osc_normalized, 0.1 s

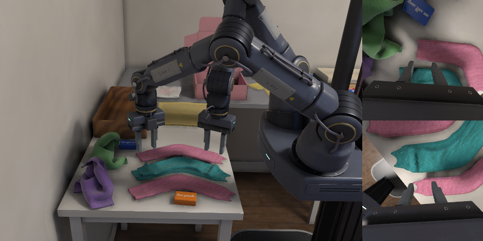R 347 21 831, 0 0 -100, 89 -45 0, 41. L 569 14 831, 0 0 -100, -87 -48 0, 41. Base. Camera 489 971 1371, -3 -91 -42, -100 2 3

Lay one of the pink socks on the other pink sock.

[-0.001, -0.043, -0.043, 0.002, -0.007, 0.007, 0.26, 0.001, -0.043, -0.042, 0.000, 0.000, 0.000, 0.26, 0.000, 0.000, 0.000]
